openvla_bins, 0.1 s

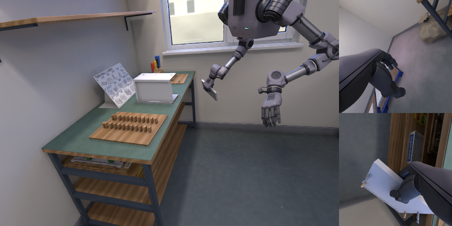R 384 -222 1751, 29 36 89, -73 68 -4, 10, tips 15 35 124, 22 60 125, 5 59 125, -12 58 122, -30 57 109. L 498 43 908, 26 96 10, 74 -27 61, 65, tips 15 -6 124, 24 -87 125, 5 -87 125, -14 -86 122, -36 -87 109. Base. Camera 1417, -11 -88 -47

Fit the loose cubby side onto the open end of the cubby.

130 131 127 122 139 134 0 128 128 128 128 128 128 128 128 128 128 128 128 128 129 128 128 128 128 128 128 128 173 128 128 128 128 128 128 128 128 128 128 128 128 128 128 128 128 128 128
